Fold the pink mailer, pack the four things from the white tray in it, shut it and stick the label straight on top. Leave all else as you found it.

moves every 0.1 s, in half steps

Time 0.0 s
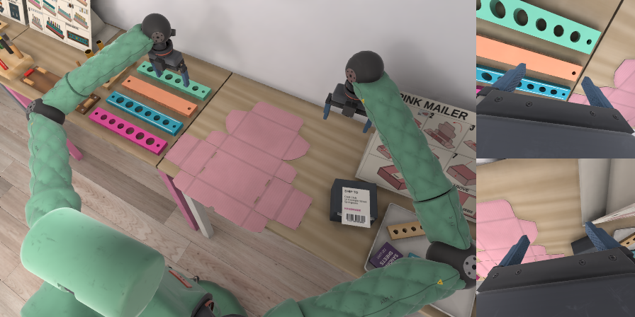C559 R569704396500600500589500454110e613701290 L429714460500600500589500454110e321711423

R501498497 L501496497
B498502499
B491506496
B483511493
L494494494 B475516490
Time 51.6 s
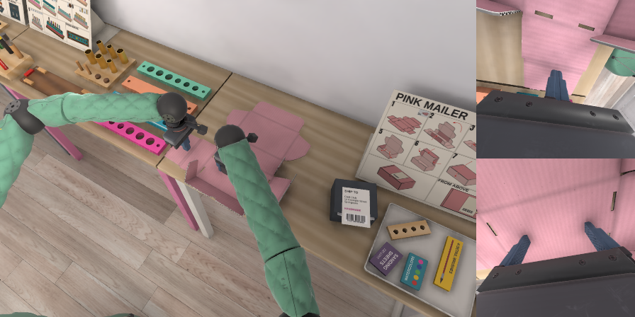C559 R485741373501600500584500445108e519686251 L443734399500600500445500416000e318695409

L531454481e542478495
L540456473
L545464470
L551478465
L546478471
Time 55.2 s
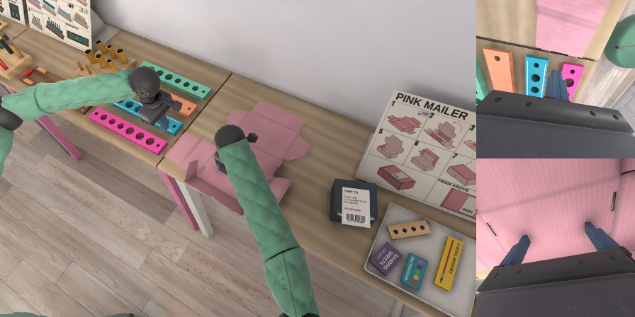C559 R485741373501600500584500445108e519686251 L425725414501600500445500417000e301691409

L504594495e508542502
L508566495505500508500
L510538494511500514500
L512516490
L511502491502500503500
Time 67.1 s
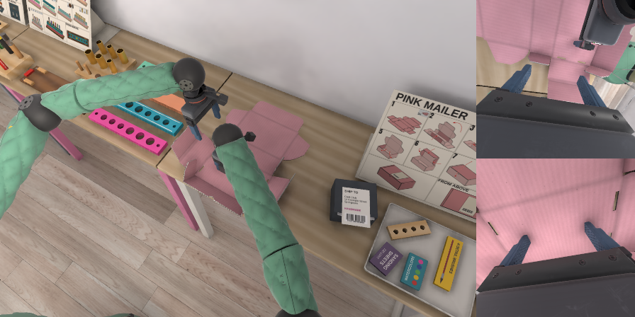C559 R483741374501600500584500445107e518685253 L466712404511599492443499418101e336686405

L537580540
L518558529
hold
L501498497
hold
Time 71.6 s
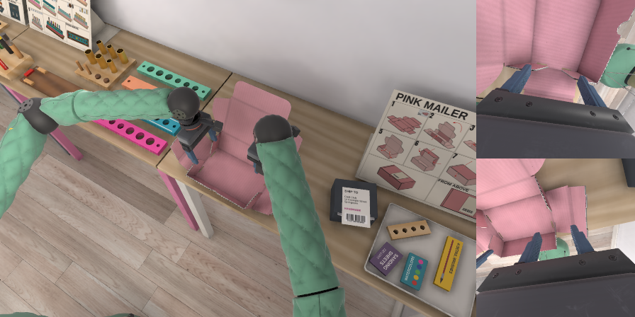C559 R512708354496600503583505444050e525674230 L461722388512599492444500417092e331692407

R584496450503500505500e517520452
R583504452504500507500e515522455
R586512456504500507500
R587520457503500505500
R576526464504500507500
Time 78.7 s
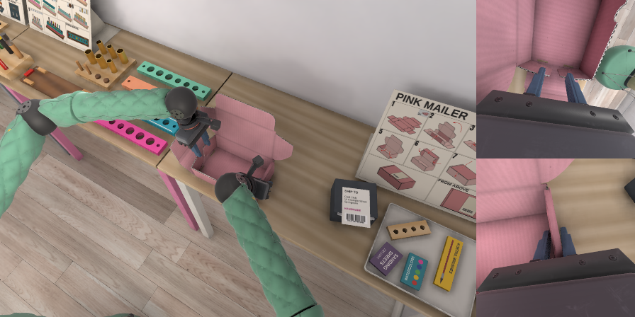C559 R509737365545577545584480450020e528683222 L458724391512599493448501415040e329694407

R501524506506500494515 L493514504499496498493
R503506508 L500516500
R504488510507500493496 L503516498499500503484
R505486508 L504514495
L506514494500500500500
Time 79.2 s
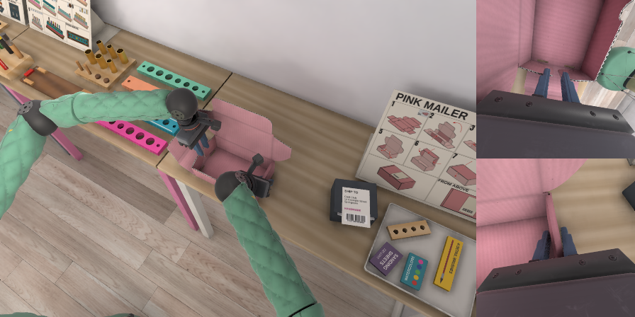C559 R510735366547575546584479450022e528683223 L459726391512599493449500414023e329695407

R497494499503500498500
hold
hold
hold
hold
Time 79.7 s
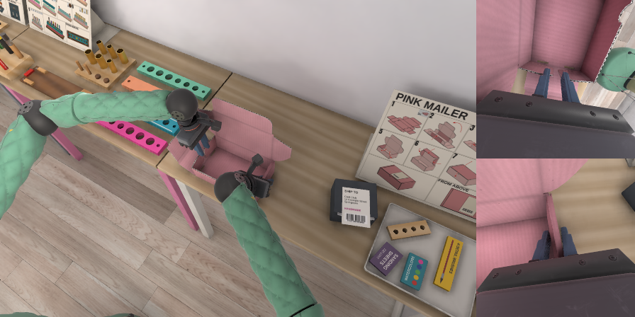C559 R510735366547575547584479450022e528683222 L459726391513599494449501414023e329695407

L502514496500500500496
L506514494
L507514493498498501500
R499498498 L506512494
L504512495
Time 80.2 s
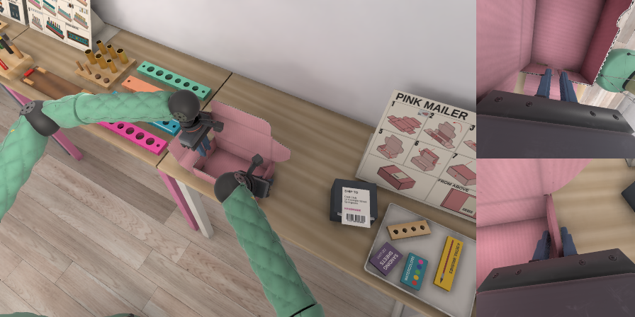C559 R510735366547575547584479450022e528683222 L460726390512599493450500413018e330695407

hold
hold
hold
L502514499510500494497
L502514499520502487500
L499514498516502492500e496500500
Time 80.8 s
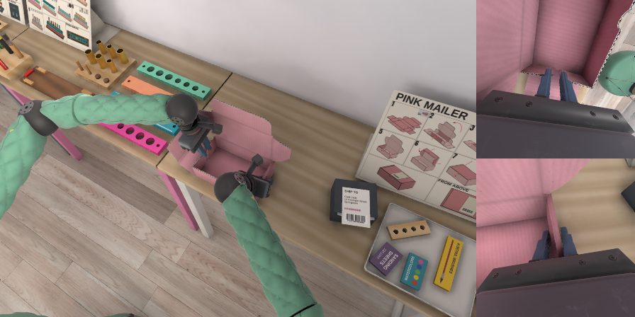C559 R510735366547575547584479450022e528683222 L461727390517598501450509414015e329695407

Re497500511 L499512498e503504498
hold
hold
hold
hold
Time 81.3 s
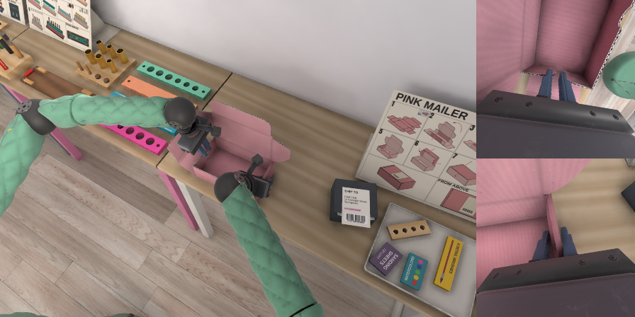C559 R510735366547575547584479450022e528682222 L461727390518598503450512414014e328694407

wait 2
R503498501500498500495
R507500500
R507506500
R507514500
R507522500
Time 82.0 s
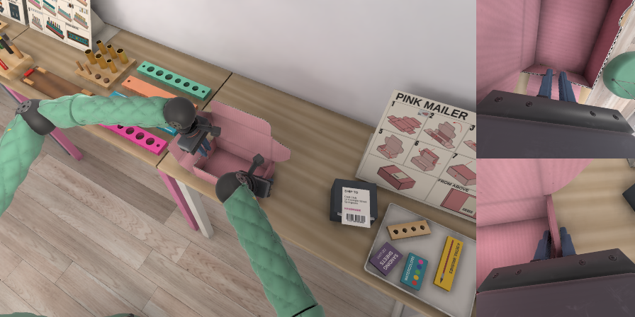C559 R510735366546575548585480451020e528683222 L461727390519598504450513414014e328694407

R506528499
R506532499499500498497 L501512497498500501500
R507536500501500497500
R507534500
hold
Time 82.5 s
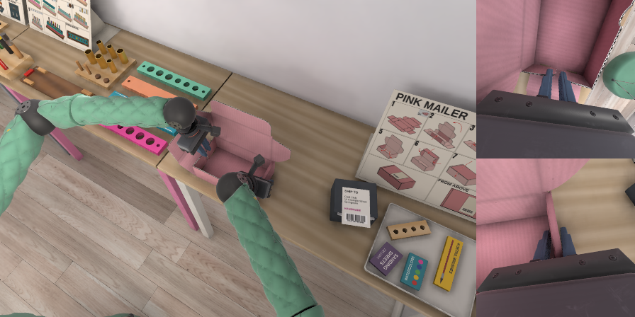C559 R510737366545576547585480451020e528684222 L461727390519598503450512414014e328694407

hold
hold
hold
hold
hold
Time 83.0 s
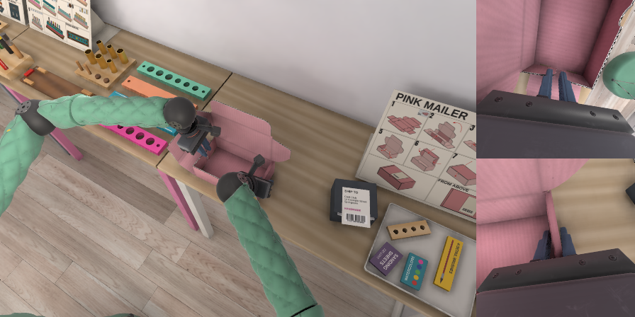C559 R510737366545576546585480451020e528684222 L461727390519598503450512414014e328694407

hold
L496468490498500501512
L490430485498496501540
L485418488498486501540
L482434495497472502537e499468498
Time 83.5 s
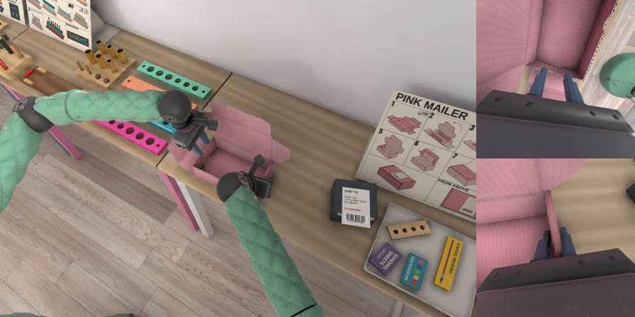C559 R510737366545577546585480451020e528684222 L459716388518598503454511412045e328690407

L480460503492454503500e499474498
L476480508490442504500
L474490511489436505500
L475490513489434505500
L474492511490434504500
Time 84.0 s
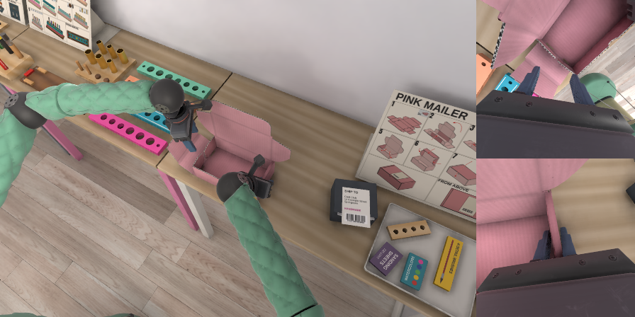C559 R510737366545577546585480451020e528684222 L453710391513599503505502400060e325685407

L474492511490434504500e487496501
L474492511489434505500e487496501
L476492510489434505500e491498501
L478494509490436504500e491500501
L475494513490434504490e482502502
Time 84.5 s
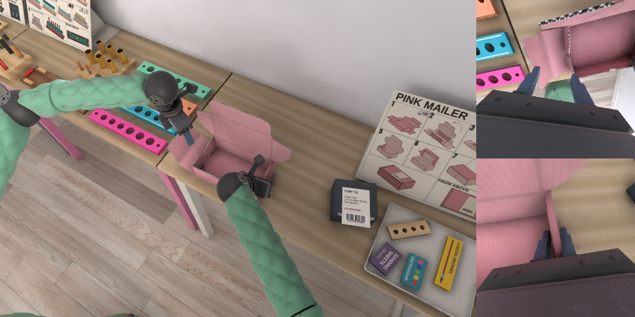C559 R510737366545577546585480451020e528684222 L446709394508600500562495422060e320683408

L468496517489442502500e478504502
L462500526490452499500
L450508541490472495500
L438516555492488491500
L433522563493496488500
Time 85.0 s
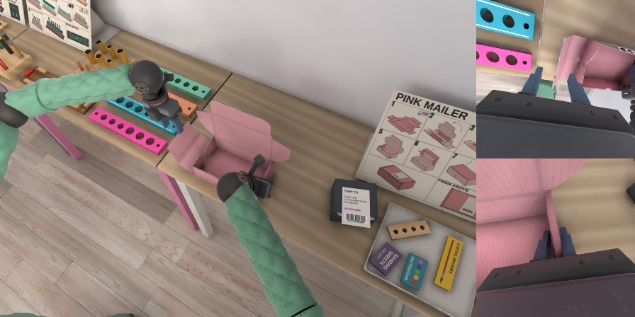C559 R510737366544577546585480451020e528684222 L434710404512599494585487450050e306687409

L439528557492498486500e423532498
Re500514507 L460546537490500480500
L483564518487500475500
L506582499485500472500
L517590489484500470500
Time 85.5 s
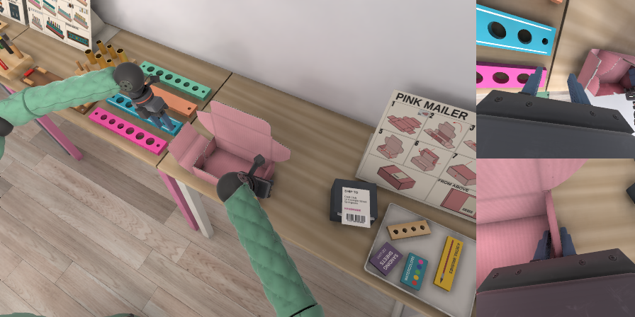C559 R510737366544577546585480451020e528683222 L426725413531594483581465453050e287700408

L513554487490500480500
L505518492
hold
hold
L529502479494500490500
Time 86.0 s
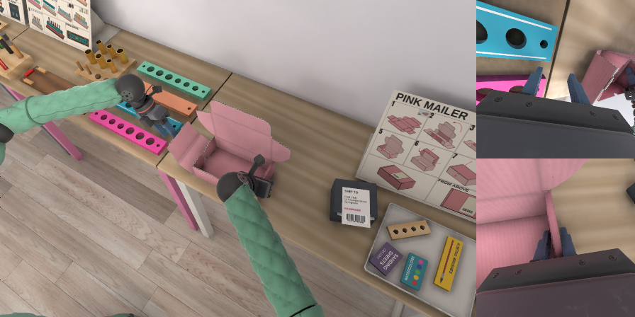C559 R510737366544577546585480451020e528683222 L428733412539590478578456455050e284706408

L557504459487500480500
L565496457485500472500
L559482466483500466500e512540497
L557474471484498463500e510538496
L560474472488494465500e515536498
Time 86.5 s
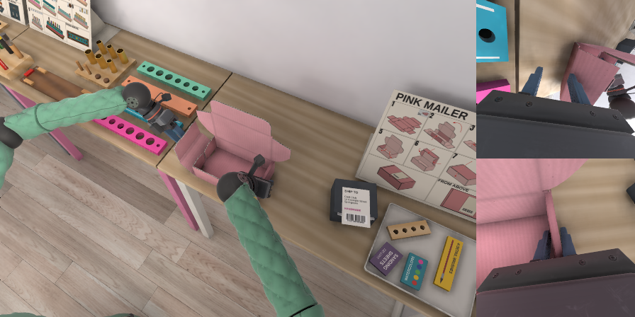C559 R510737366544577546585480451020e528683222 L443730402560573467563431464050e287715407

L558472476502488480497
L556470477518482496496
L553470476532478510500
L551474475542476521500
L551486475548476524500
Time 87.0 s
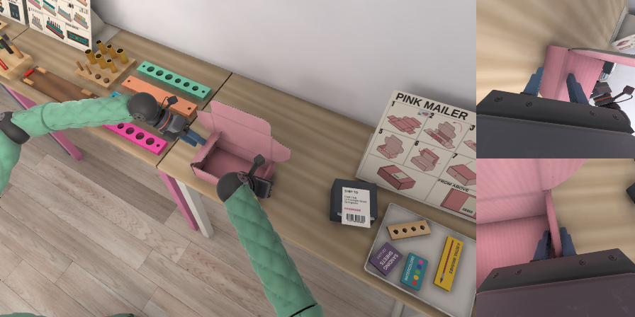C559 R510737366545577546585480451020e528683222 L457724396565575491567437461046e299707409

L548498475553478524496
L534510483555482524500
L521518492553484524496e576450497
L507518500541490519500e556464495
L502516499529494517500
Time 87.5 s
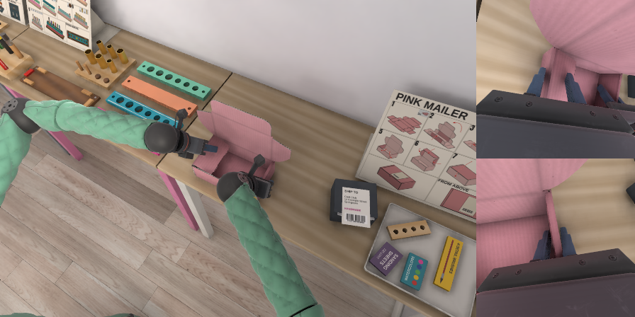C559 R510737366545577546585480451020e528684223 L464725393548580537583472452038e318692409

L502516499524496516500
L500512500522498517489
L498516501519498519500
L502518499516500521500
L500518500513500520500
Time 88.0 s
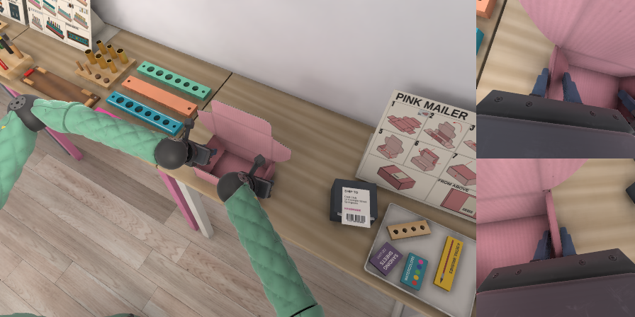C559 R510737366545577546585480451020e528684222 L464729394534577554587496450029e327688407

L498516501512500519500
L497510499507500512500
L499506498
L499504498499500503500
hold
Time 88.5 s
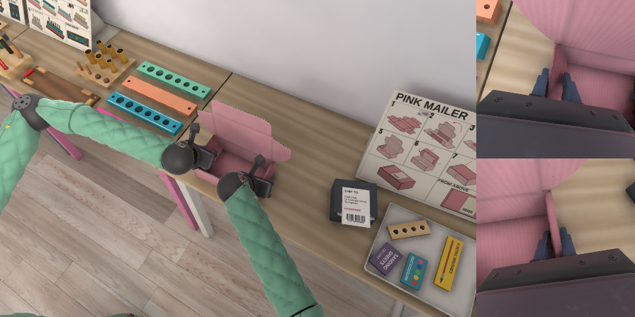C559 R510737366545577546585480451020e528684222 L464731394528576559586507450028e331686406

L500502500501500502495e504496500
L496508505503502508500
L492514510507502515490
L488518510509500518500
L488522510508500516500
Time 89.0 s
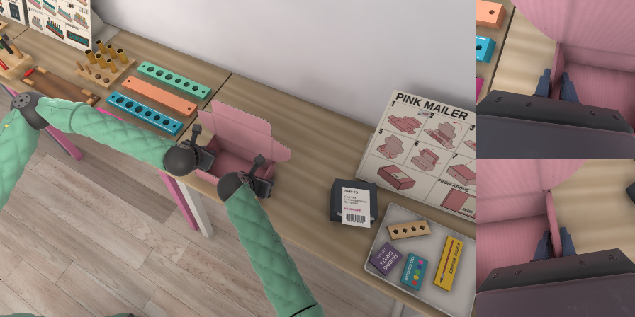C559 R510737366545577546585480451020e528683223 L463732395523575562585515450021e333684406

L491530508505500511496
L493536507
L494536506500498504500
L496536505
L499536506
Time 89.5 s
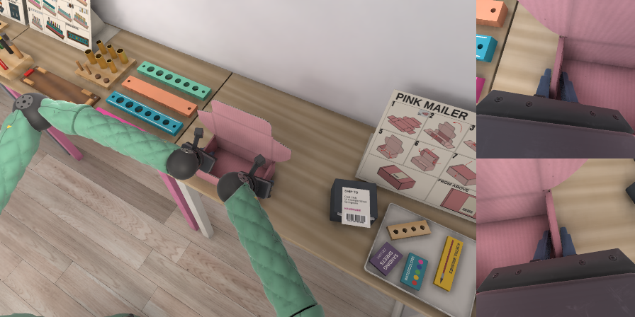C559 R510737366545577546585480451020e528684223 L461736395520575563585519450020e334685406

L499538506
L499536506
hold
L500532507
hold
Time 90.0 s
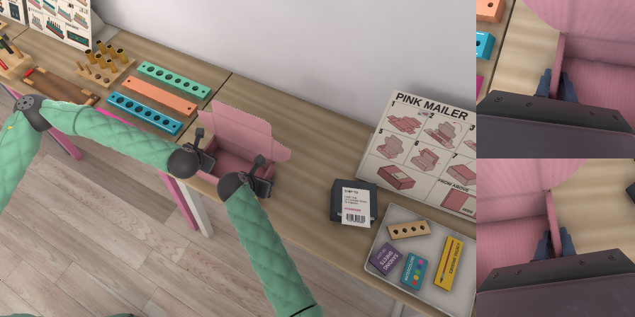C559 R510737366545577546585480451020e528684223 L461737395518577561585519450020e334686406

L500530507507502500507
hold
hold
hold
hold
hold
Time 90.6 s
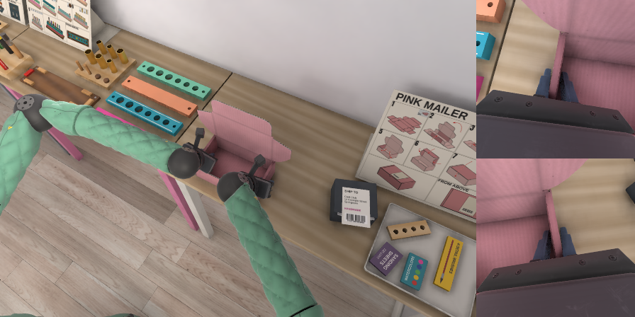C559 R510737366545577546585480451020e528684223 L461737395518577561584520450020e334686406

R507512503506500494520 L500516507508502497515
R507498503 L500502507e502494499
R507484503 L500488507
R499470498 L497476502505500497495
R477440474 L488472484500500488500
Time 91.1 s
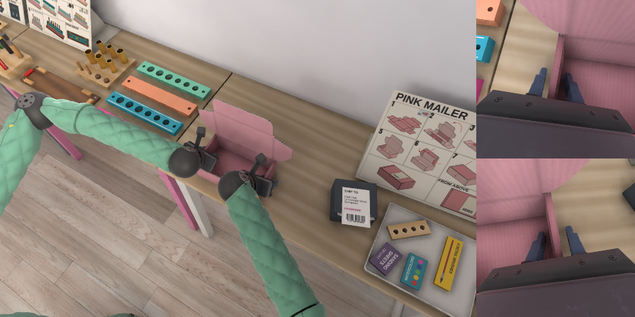C559 R512735366546576546584479450040e528683222 L462735396519576562584520450035e333684405

R459418453503500498516e501466476 L480472465494498480500
R472422444493500507500 L479480454491498478500
R504438450479502520500 L482484457489498479478
R550464459465506534500 L491494478494500487500
R584476461455508545500 L499502494497500495500
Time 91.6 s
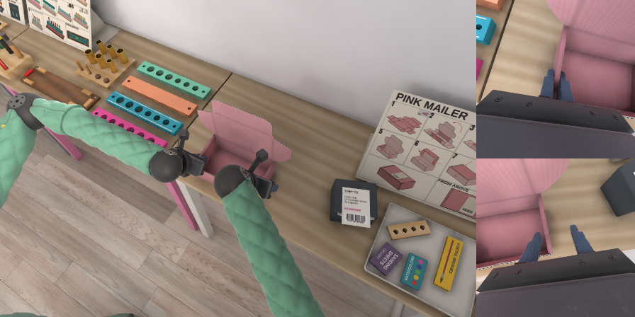C559 R511718354536587535586484451056e528674214 L458730387531576557587502450010e326687407

R593478460454508548500e496496517 L500502500
R597476456457506544500e495494522 L497500499500500500497
R601478453466504533500
R605484453476504522500
R615492449487504513500
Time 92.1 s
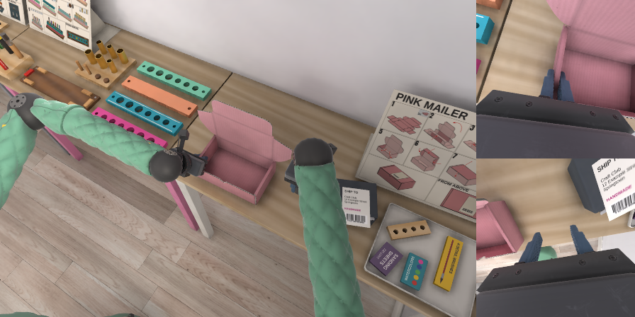C559 R538713341502600502586499449056e528673214 L458731387531577556587501450009e326687407

R616496448e504510488
R621498448e503506486
R621496448e503506493
R619498449
R622498450
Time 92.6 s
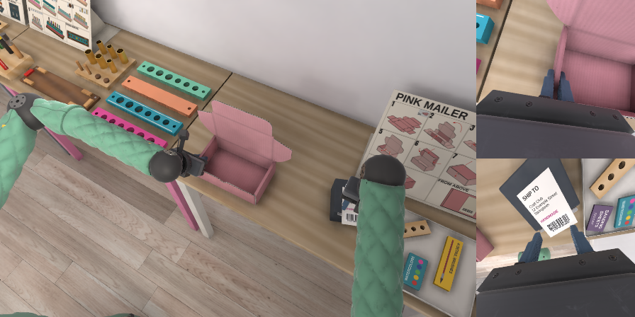C559 R571713327500600501586501449056e529674207 L458731387531577556587501450009e325687407

R619498449e500510514
R621498448499502498500e497506525
R617496450e495506536
R617498450e494508551
R619498449e491508565
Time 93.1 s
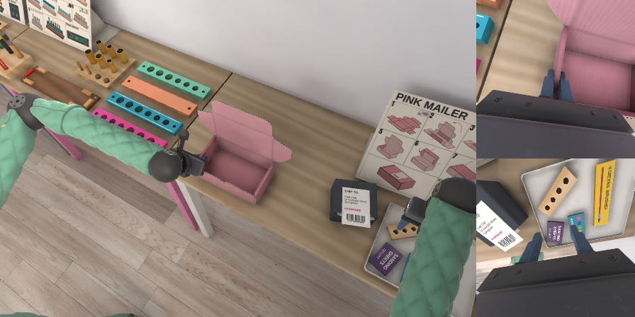C559 R604713312499600500585501448056e529675210 L458731387531577556587501450009e325687407

R616502451e485510582
R598518457e483514589
R579538464500502496500e485528589
R553566476e490544575
R528584485
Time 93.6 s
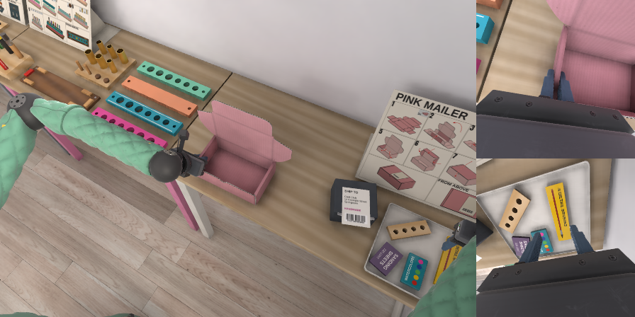C559 R628722301499600501585501447056e527679223 L458731387531577556587501450009e325687407

R509558492
hold
hold
hold
R497520502
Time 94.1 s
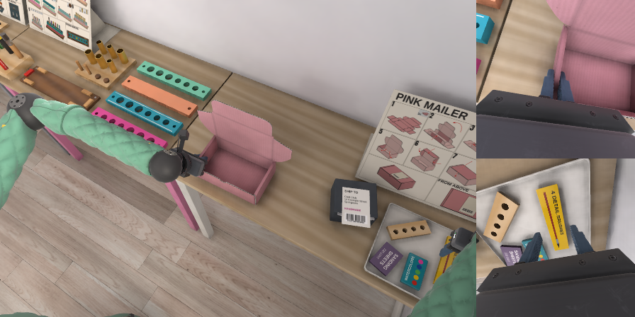C559 R630729300501600500585500447056e528683223 L458731387531577556587501450009e325687407

R499542503
R498542501
R497524499
R494514499500500500500
R493512500
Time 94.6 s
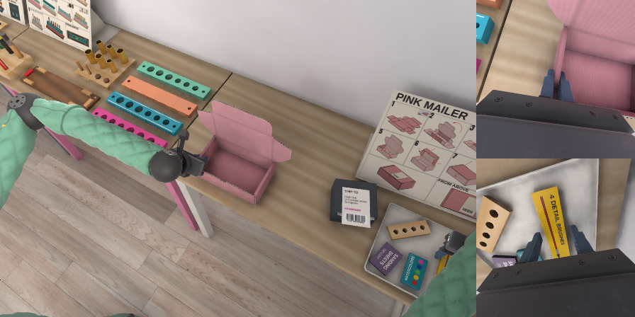C559 R631738300500600500585500447056e528687224 L458731387531577556587501450009e325687407

R494508499
hold
hold
R493494497500500500476
hold
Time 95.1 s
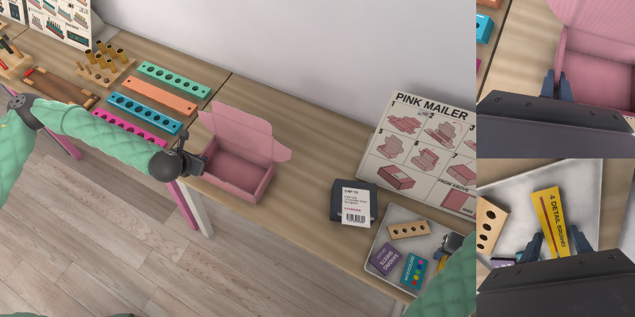C559 R631740300500600500585500447055e528688224 L458731387531577556587501450009e325687407

hold
hold
hold
R494496499500500500493
R494496499500500500504
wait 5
R493450500
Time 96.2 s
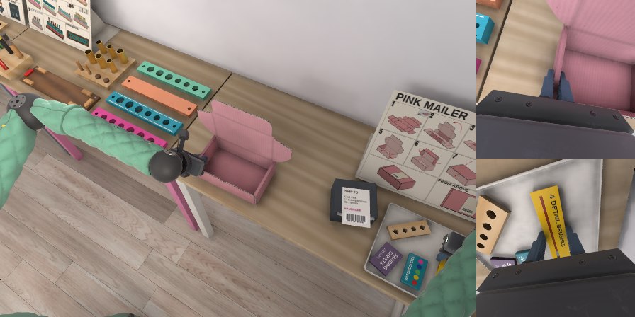C559 R631739300500600500585500447039e528688224 L458731387531577556587501450009e325687407

R488406500
R482388502499498498500e484454546
R477398505500494500500e482456547
R456420516500482500500
R432448526500472500500
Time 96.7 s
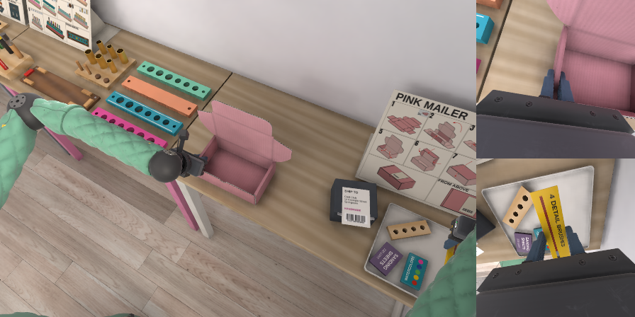C559 R624715303501600500590499456039e527676222 L458731387531577556587501450009e325687407

R407472537500460500500
R387488545500450500500e508504467
R377496549500446500500e506506475
R376496551499444503500e501510494
R376498551499444503500e500512504
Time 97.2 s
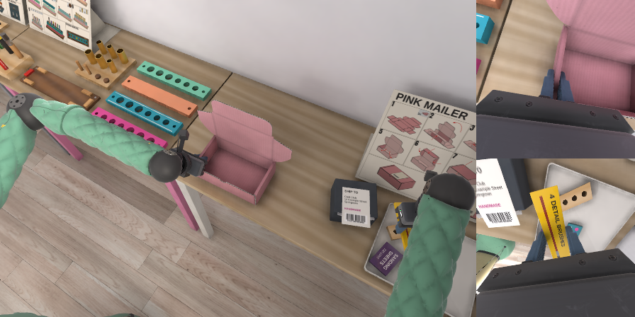C559 R594713317501600500600499501039e529675209 L458731387531577556587501450009e325687407

R376498551499446503500e500508514
R378498550501446502500e499506517
R378498550501446502500e498506523
R378498550498444501500e496508531
R378500550498444501500e495506536
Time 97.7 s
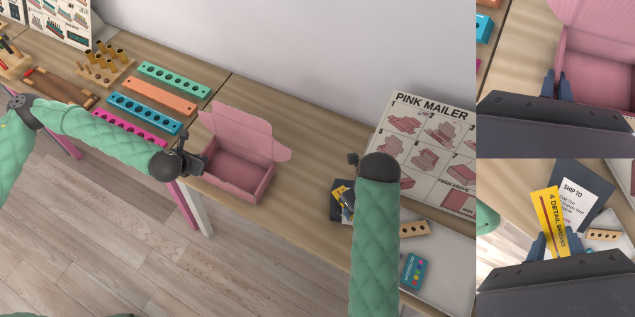C559 R563713331501600500587499550039e529675209 L458731387531577556587501450009e325687407

R376498551500446500500e494504544
R376498551500446500500e493504549
R376498551501450502500e492506555
R382500553499458503500e488504564
R383500554498468501500e485504571
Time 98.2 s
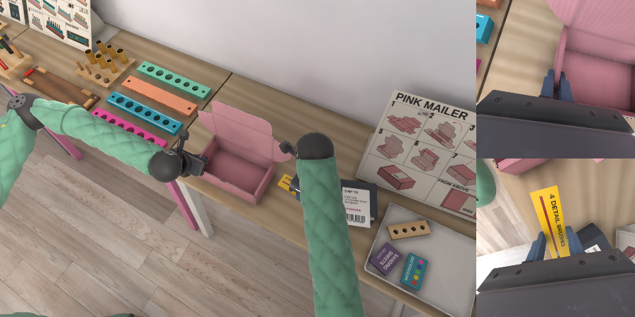C559 R531713346500600500556500583039e527674219 L458731387531577556587501450009e325687407

R383498559500480500500e482500573
R383498562500490500500e478498578
R387498564500496500500e475504584
R387500564e472504586
R388502563e467502587
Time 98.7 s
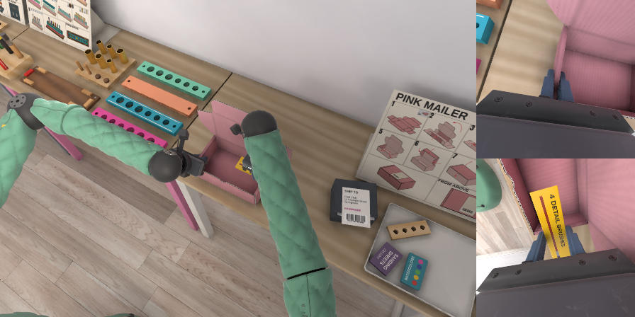C559 R501714364501600500550500586039e522672238 L458731387531577556587501450009e326687407

R393506560e464502586
R405516552e466508578
R439546534e481528552
R472578515e495548529
R492598503e502558515
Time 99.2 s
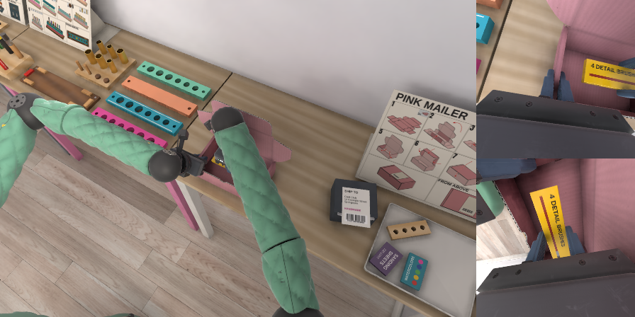C559 R484727374501600499550500586039e517675252 L458731387532577556587501450009e326687407

R499598498e504558510
R501570497e501542509
R501532497503500501514
R499508498501500502513
R499502498500500500500
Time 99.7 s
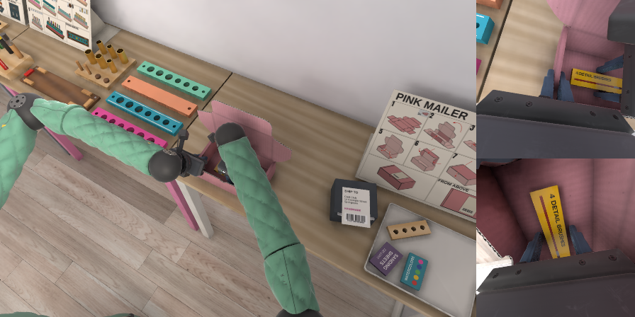C559 R484740374500600500550500586052e518683252 L458731387532577556587501450009e325687407

hold
hold
R499496498
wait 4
R501496497
hold
hold
hold
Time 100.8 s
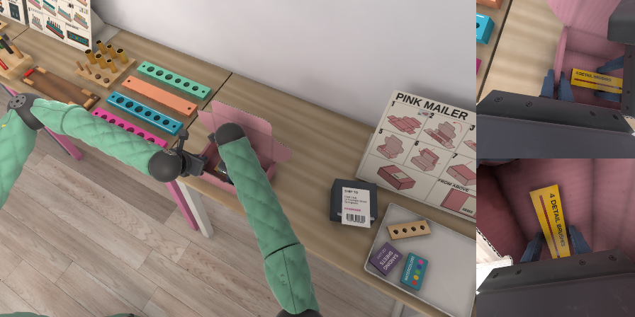C559 R484740374500600500550500586052e518683252 L458731387532577556587501450009e326687407

R499450498500500500507
R499406498
R501388497e489456509
R511400491500500500497e492460503
R542428473e506480480
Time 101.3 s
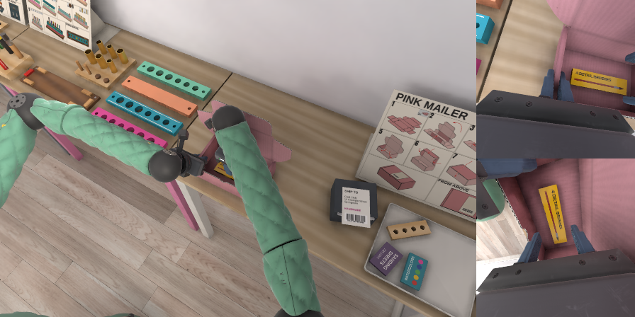C559 R486719373500600500550500586056e517673251 L458731387532577556587501450009e326687407

R576462455e518494458
R599482440
R611486433
R610492434e526516436
R612492434e521508440
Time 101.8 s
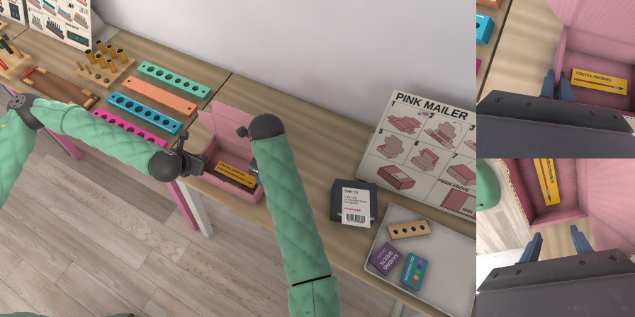C559 R511714358500600500550500586056e524673232 L458731387531577556587501450009e325687407

R610492438499496498500e518514449
R615494442499492498500e515516455
R617496450500484500500e510514468
R620496458500478500500e506512480
R623496463499474498500e503512493
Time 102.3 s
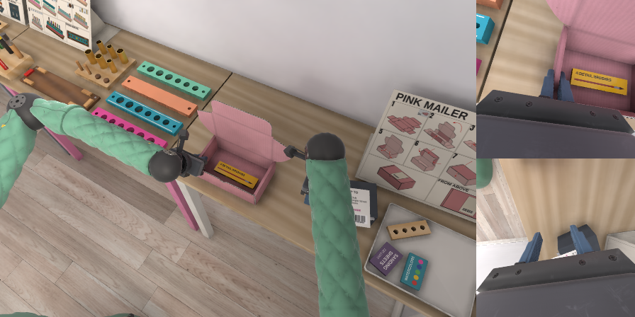C559 R543713342499600500540500592056e528675217 L458731387531577556587501450009e325687407

R620496470499470498500e500512504
R620496470501468497500e500512512
R620496470501470497500e497508518
R622496468499470498500e494506532
R623496470499468498500e492508543
